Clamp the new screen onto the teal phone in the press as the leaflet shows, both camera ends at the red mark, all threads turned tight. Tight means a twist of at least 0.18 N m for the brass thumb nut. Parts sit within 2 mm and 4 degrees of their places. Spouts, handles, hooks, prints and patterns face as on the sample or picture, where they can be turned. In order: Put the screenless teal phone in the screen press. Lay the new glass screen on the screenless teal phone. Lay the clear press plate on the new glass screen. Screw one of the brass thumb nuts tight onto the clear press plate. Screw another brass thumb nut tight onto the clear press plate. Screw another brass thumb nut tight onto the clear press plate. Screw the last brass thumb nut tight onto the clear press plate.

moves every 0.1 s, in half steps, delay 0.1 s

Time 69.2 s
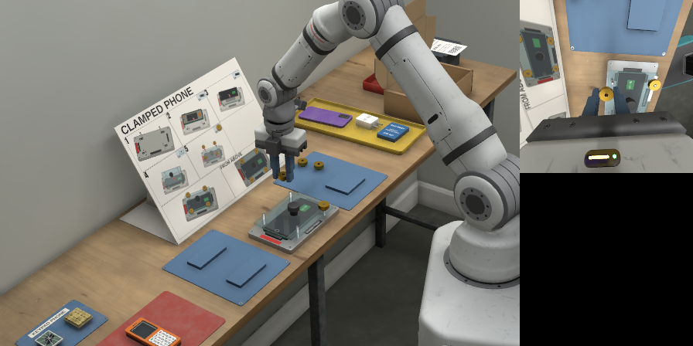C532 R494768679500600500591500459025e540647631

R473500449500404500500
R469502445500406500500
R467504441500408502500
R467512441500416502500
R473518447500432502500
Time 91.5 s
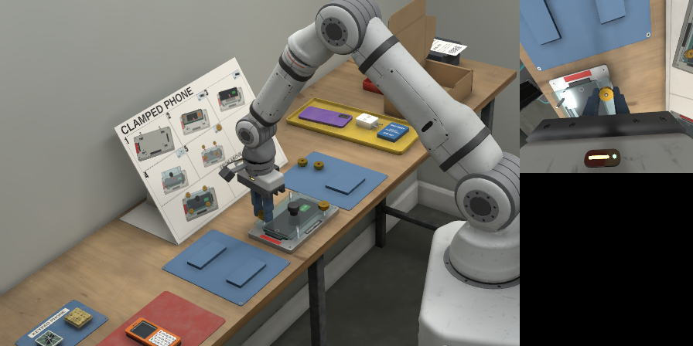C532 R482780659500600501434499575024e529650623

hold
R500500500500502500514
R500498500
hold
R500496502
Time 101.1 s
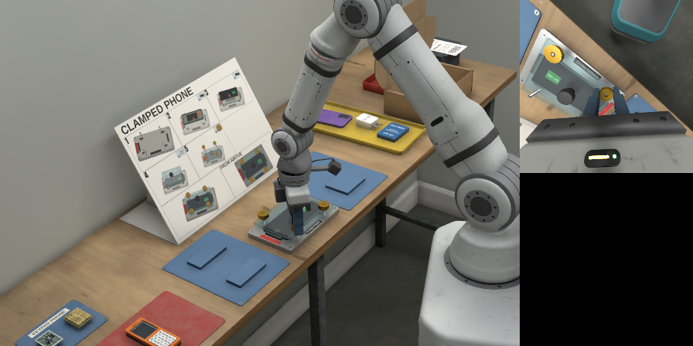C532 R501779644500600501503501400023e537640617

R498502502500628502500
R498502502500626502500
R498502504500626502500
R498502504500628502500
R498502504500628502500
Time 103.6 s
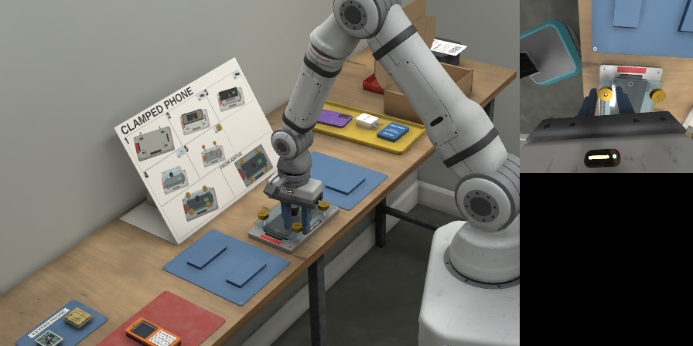C532 R501779644500600501413499549034e537640617

R500500500500374500500
R500500500500374500500
R500500500500374498500
R500500500502374498500
R500500498500372500500
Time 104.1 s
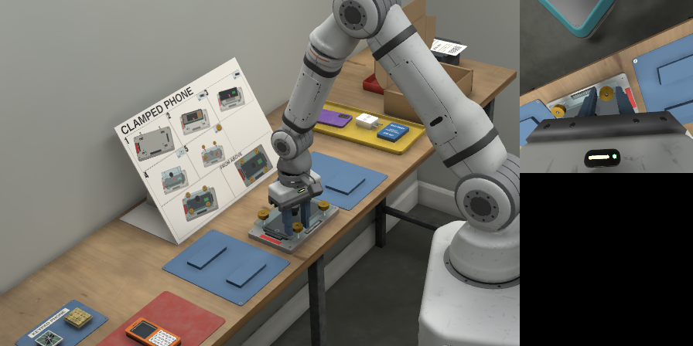C532 R501779644500600501417500444034e537640617

R502500498500372500500
R502500500500374500500
R500498500500374500500
R500498500500374500500
R500500502500374500500
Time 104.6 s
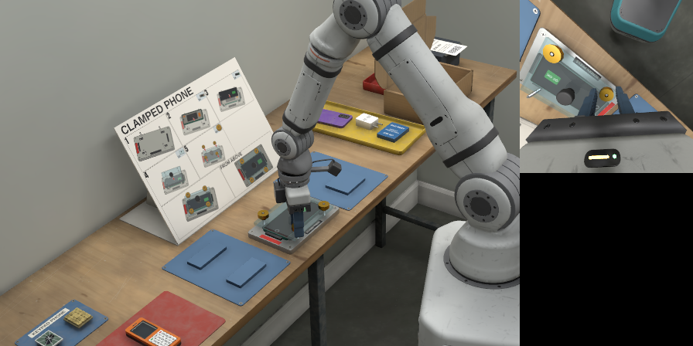C532 R501779644499600501525501403034e537640617

R500500500500374498500
R500500500502374498500
R500500500502372500500
R500500500500372500500
R500500500500374500500
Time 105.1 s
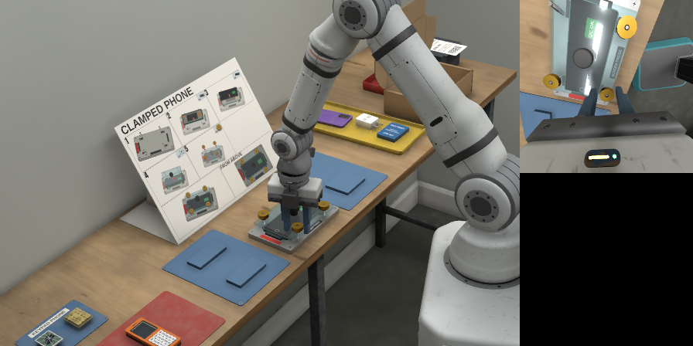C532 R501779644500600501598501480034e537640617

R500500500500378500482
R502498500500396500500
R500498500500420500500
R500500500500456500500
R500500500500484500500
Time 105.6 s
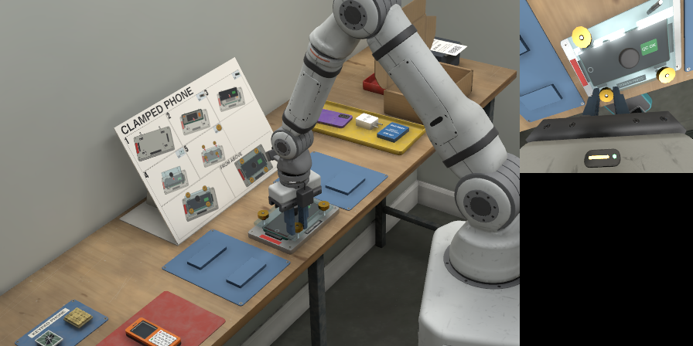C532 R501779644499600501577500563024e537640617

hold
hold
R500500500500500500490
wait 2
R500500500500526500500
R500500500500558500500
R500500500500592500500
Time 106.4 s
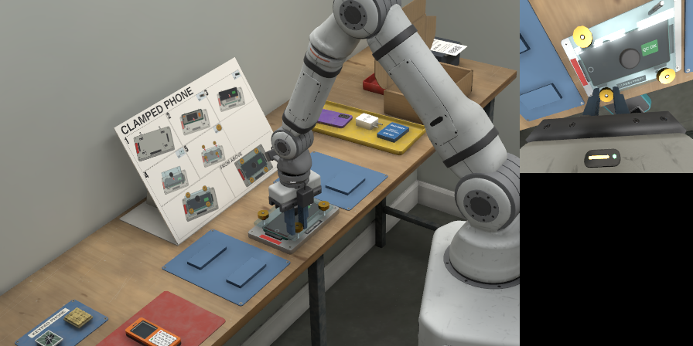C532 R501779644499600501583500556023e537640617

R500500500500612500500
R500500500500622500500
R500500500500626500500
R500500500500626500500
R498500500500626502500
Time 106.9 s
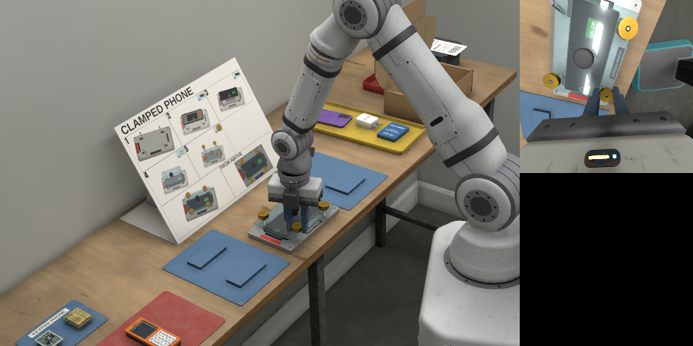C532 R501779644500600501592501460023e537640617

R498500500500626502500
R498500500500628502500
R498500500500628502500
R498500502500626502500
R498500502502626502500
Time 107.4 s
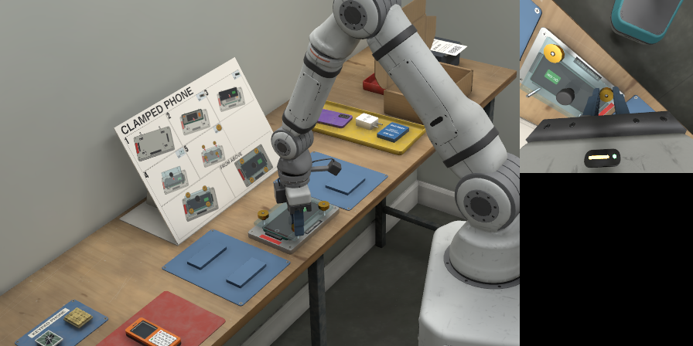C532 R501779644500600501505501400023e537640617

R498500502502628502500
R498500502502628502500
R498500504502626502500
R498500504502626502500
R498500504502626500500
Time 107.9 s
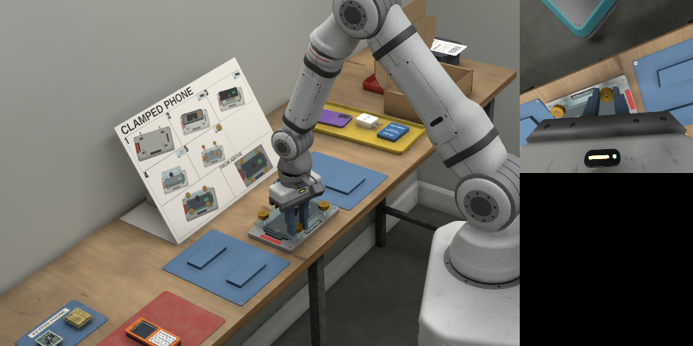C532 R501780644500600501413500451023e537640617

R498500504502628500500
R500500504502628500500
R500500504502626500500
R500500504502626500500
R500500504502628500500
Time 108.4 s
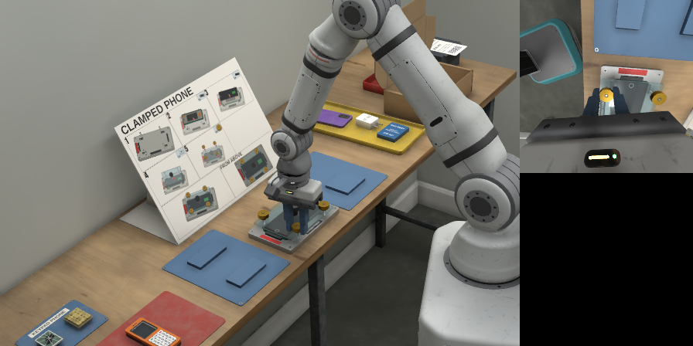C532 R501780644500600501417500556023e536640617

R502500504502628500500
R502500504502626500500
R502500502502622500500
R502500502502604500500
R502500502502576500511
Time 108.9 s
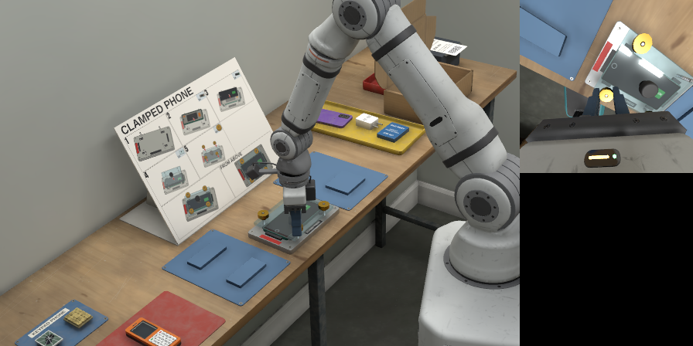C532 R501780644500600501512499599023e536640617

R502500502502518500500
R502500500502462500500
R500500500500414500500
R500500500500388500500
R500500500500376500500
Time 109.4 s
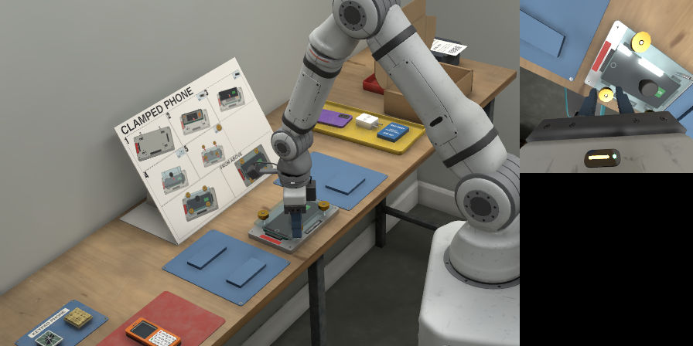C532 R501780644500600501494499600034e536640617

R500498500500374500500
R500498500500374500500
R500500500500374500500
R500500500500374500500
R500500500500374498500
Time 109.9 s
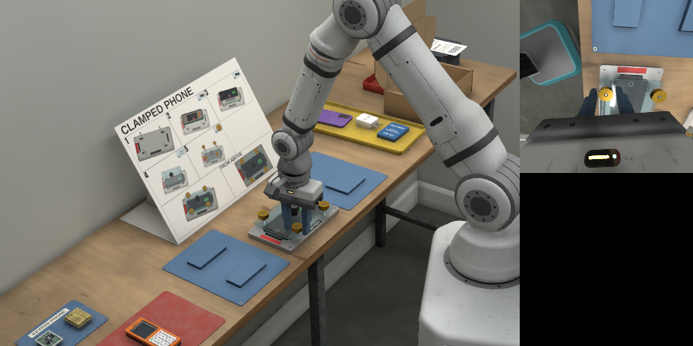C532 R501780644499600501408499539034e537640617

R500500500500374498500
R500500500500372500500
R500500500500372500500
R502498500500374500500
R500500500500374500500
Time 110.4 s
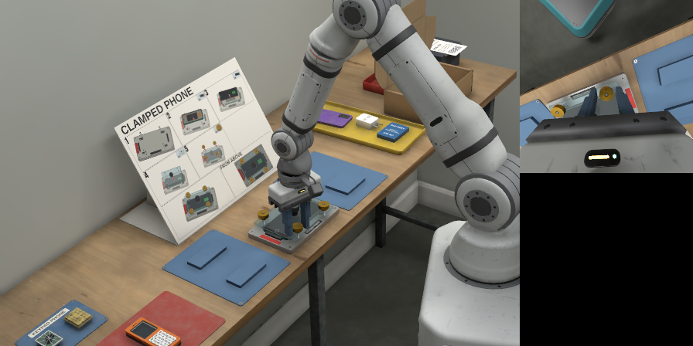C532 R501780644500600501424500435034e536640617

R500500500500374500500
R500500500500374500500
R500498500500374500500
R500498500502374500500
R500500500502372500500
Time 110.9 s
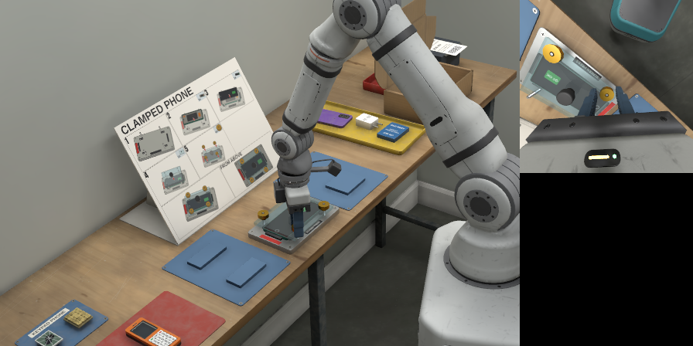C532 R501780644499600501514501401034e537640617

R500500500500372498500
R500500500500374498500
R500500500500374500500
R502500498500374500500
R502500500500374500500
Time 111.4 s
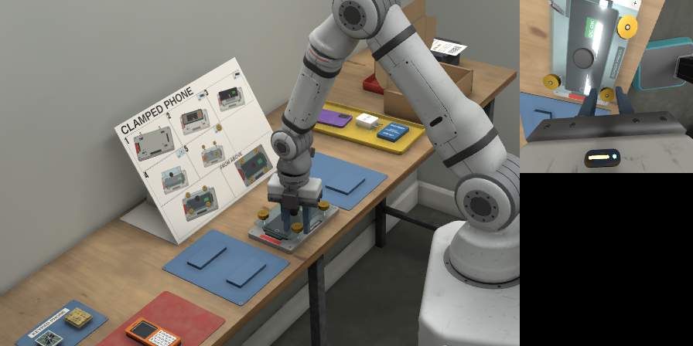C532 R501780644500600501595501469034e536640617

R500500500500378500482
R500500500500396500500
R500498500500420500500
R500500500500454500500
hold
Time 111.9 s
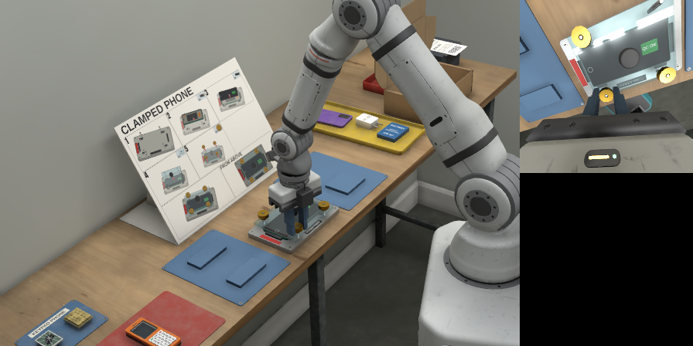C532 R501780644500600501580500560024e536640617

hold
R500500500500500500490
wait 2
R500500500500528500500
R500500500500558500500
R500500500500592500500
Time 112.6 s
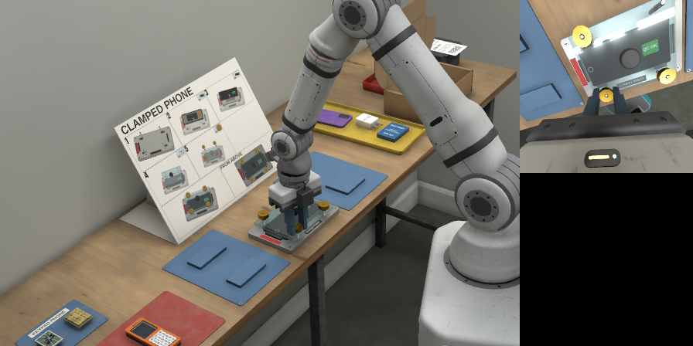C532 R501780644500600501579500561023e536640617

R500500500500612500500
R500500500500624500500
R500500500500626500500
R500500500500626500500
R498500500500626500500
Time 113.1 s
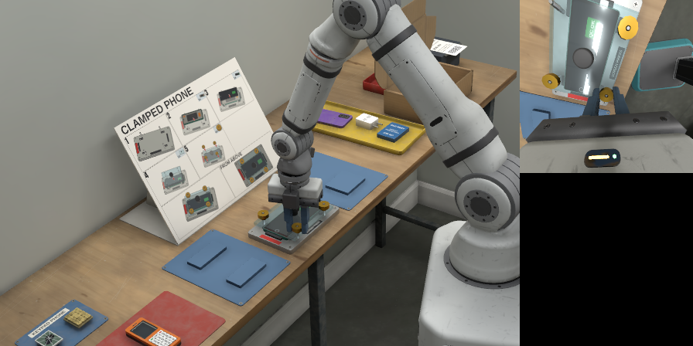C532 R501780644500600501592500460023e536640617

R498500500500626500500
R498500500500626500500
R498500502500628500500
R498500502500628500500
R498500502502626502500
